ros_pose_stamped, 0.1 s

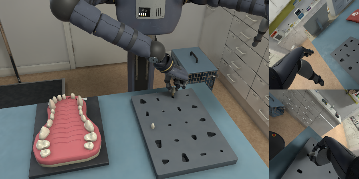R 383 73 70, 0 0 -100, -25 97 0, 3, tips 15 33 124, 16 59 126, 7 44 68, -10 40 60, -21 40 55. L 546 274 325, 0 0 -100, -100 0 0, 96, tips 15 12 123, 21 -106 124, 4 -106 125, -13 -107 122, -28 -104 102. Base. Camera 1133 -159 682, -77 8 -63, 8 100 2
right_pose: {position: {x: 0.3826, y: 0.0732, z: 0.0698}, orientation: {x: -0.127, y: 0.992, z: 0.000, w: 0.002}}
right_gripper: {position: 0.0033}
right_thumb: {thumb_x: 0.0150, thumb_y: 0.0328, thumb_z: 0.1242}
right_index: {index_x: 0.0156, index_y: 0.0586, index_z: 0.1258}
right_middle: {middle_x: 0.0066, middle_y: 0.0436, middle_z: 0.0680}
right_ring: {ring_x: -0.0096, ring_y: 0.0405, ring_z: 0.0603}
right_little: {little_x: -0.0210, little_y: 0.0399, little_z: 0.0545}
left_pose: {position: {x: 0.5457, y: 0.2737, z: 0.3245}, orientation: {x: 0.707, y: -0.707, z: 0.000, w: 0.000}}
left_gripper: {position: 0.0960}
left_thumb: {thumb_x: 0.0151, thumb_y: 0.0120, thumb_z: 0.1231}
left_index: {index_x: 0.0211, index_y: -0.1056, index_z: 0.1242}
left_middle: {middle_x: 0.0040, middle_y: -0.1062, middle_z: 0.1253}
left_ring: {ring_x: -0.0125, ring_y: -0.1069, ring_z: 0.1215}
left_little: {little_x: -0.0281, little_y: -0.1044, little_z: 0.1022}
base: {forward: 0.0000, left: 0.0000, turn_left: 0.000}

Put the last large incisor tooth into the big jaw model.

right_pose: {position: {x: 0.3827, y: 0.0613, z: 0.0986}, orientation: {x: -0.136, y: 0.991, z: 0.000, w: 0.001}}
right_gripper: {position: 0.0002}
right_thumb: {thumb_x: 0.0152, thumb_y: 0.0371, thumb_z: 0.1230}
right_index: {index_x: 0.0159, index_y: 0.0544, index_z: 0.1247}
right_middle: {middle_x: 0.0065, middle_y: 0.0434, middle_z: 0.0675}
right_ring: {ring_x: -0.0104, ring_y: 0.0413, ring_z: 0.0602}
right_little: {little_x: -0.0203, little_y: 0.0392, little_z: 0.0551}
left_pose: {position: {x: 0.5459, y: 0.2737, z: 0.3244}, orientation: {x: 0.707, y: -0.707, z: 0.000, w: 0.000}}
base: {forward: 0.0001, left: 0.0000, turn_left: 0.000}
